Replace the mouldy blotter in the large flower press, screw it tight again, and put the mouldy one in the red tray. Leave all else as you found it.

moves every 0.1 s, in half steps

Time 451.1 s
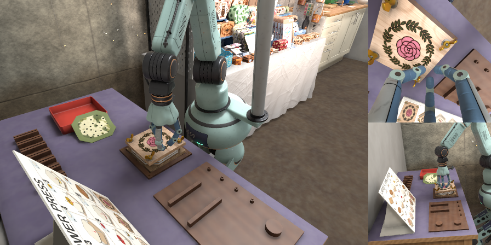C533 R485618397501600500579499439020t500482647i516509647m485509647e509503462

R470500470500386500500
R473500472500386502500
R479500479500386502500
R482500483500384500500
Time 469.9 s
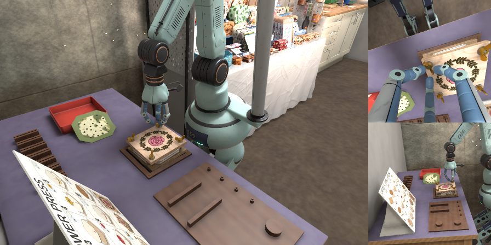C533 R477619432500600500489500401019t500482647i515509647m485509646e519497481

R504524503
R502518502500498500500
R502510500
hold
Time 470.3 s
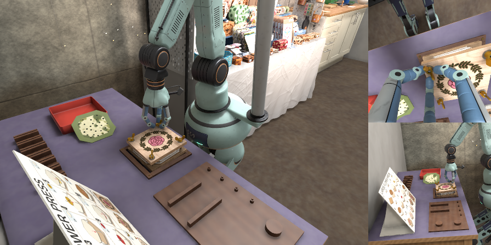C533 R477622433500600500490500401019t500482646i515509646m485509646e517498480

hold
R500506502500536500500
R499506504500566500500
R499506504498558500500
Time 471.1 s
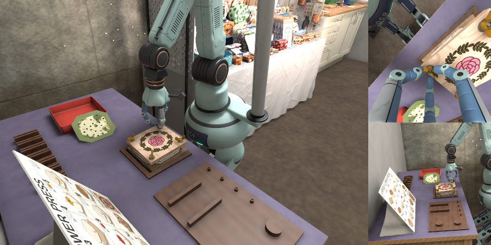C533 R476622434500600500444500417018t500484645i516509646m485509646e518498480

R502506502500528500500
R502506502500532500500t500495503i499501501
R502506502500534500500t500494503
R502506502500538500500
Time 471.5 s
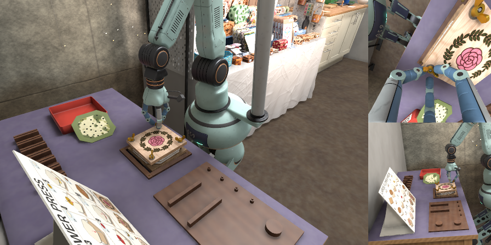C533 R477622434500600501427500432019t500484646i517509647m485509646e518498480

R503506504500542500500t500493503i498501500
R503506504500546500500
R503508504500548500500t500493503i497502500
R504508503500548500500t500492503
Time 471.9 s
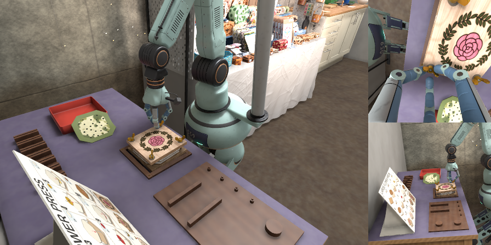C533 R477622435500600501409501460019t500484646i517509647m485509646e518498480

R506506503500548502500
R506506503500548502500t500491503i496502499
R503508504500548500500
R504508503500548500500t500491503
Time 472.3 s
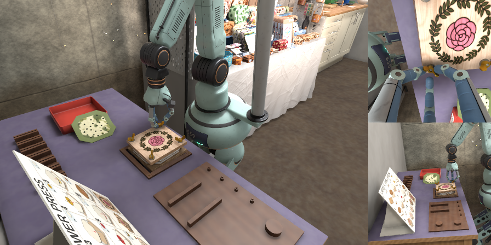C533 R478622436500600501400500493020t500483646i517509647m485509646e519497481

R506506503500548500500t500491504
R506506503500548500500t500491504i495501499
R504506503500550500500
R504508503500548502500t500491503
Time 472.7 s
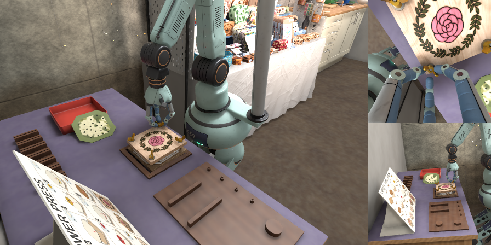C533 R478622436501600500403501524020t500482647i517509647m485509646e519497481

R506508501500548502500t500491503i494501498
R506508501500548500500
R504508501500548500500
R506508501500548500500
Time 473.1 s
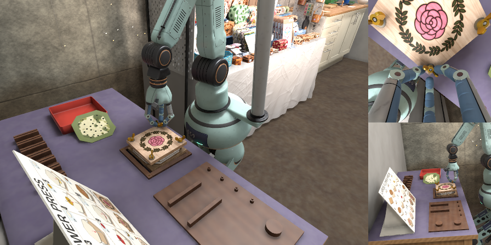C533 R479622436501600500419501559020t500482647i516509647m485509646e520497482

R506508501502550500500
R504508501502550500500i494500498
R504508499500548502500
R506508499500548502500
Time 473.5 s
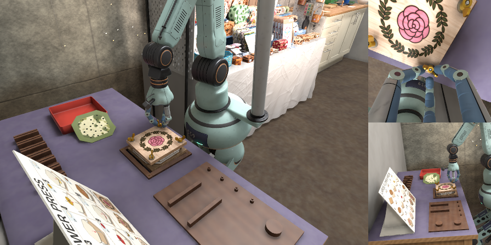C533 R480622435501600500444501583021t500481647i516509647m485509646e520497482

R506508499502548500500
R504508499502548500500i494500498
R504506499500548500500t500493503
R504506499500548500500
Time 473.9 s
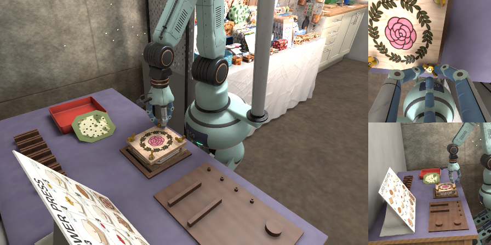C533 R481622435501600499476501597021t500480647i516509647m485509646e520497482

R504508497502548500500t500494503i493501498
R503508496502548500500
R503506496502550500500t500495502
R503508496500550500500
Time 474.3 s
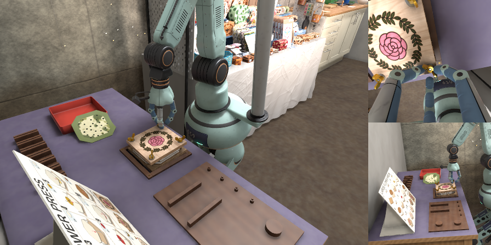C533 R481622434501600500506500600021t500480647i516509646m485509646e520497482

R503508496500548500500
R504506499502548500500t500496501
R504506499502544500500t500498501
R502506498500528498500
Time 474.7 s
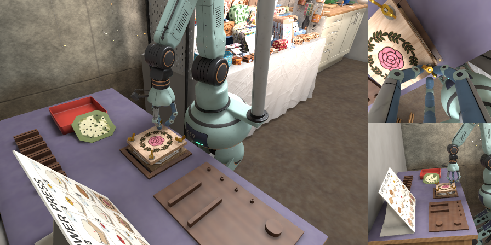C533 R481622434500600499541501591021t500479648i515508646m485509646e519497482

R502506498500512498500t500499500
Rt500499500i495502499
R504506501t500501500
Rt500502500i498501500
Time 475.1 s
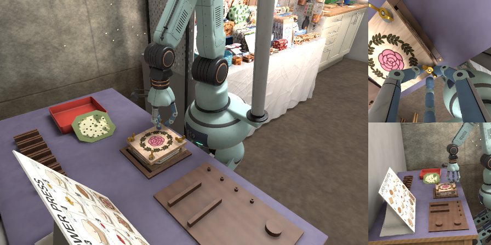C533 R481622433500600500544500590021t500479648i515509646m485509646e519497482

R504506501500492500500t500504498i498499499m502498499
R504506503502484500500t500504498
R504506503502476500500
R502504502500470498500i499500500
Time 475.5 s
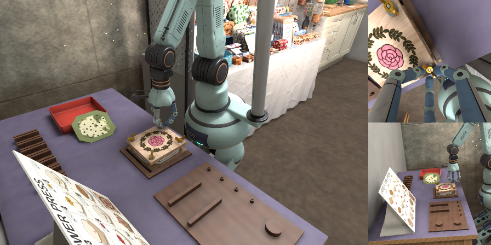C533 R481623434499600500531500595016t500483646i514508645m487507646e519497482

R502504502500466498500t500499500i500501501m499501500
R502504502500464500500t500495501i504503502m495503501
R502504502500464500500t500493501i507504502m493505501
R502504502500468498500t500493501i508504502
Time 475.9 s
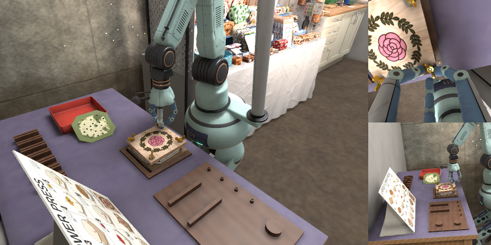C533 R481623434500600500506500600023t500480646i515510645m482510646e520497482

R500504502500480498500t500493501i509504502m496503500
Rt500494501i509504502m498501500
Rt500494501i509503502
Ri508503502
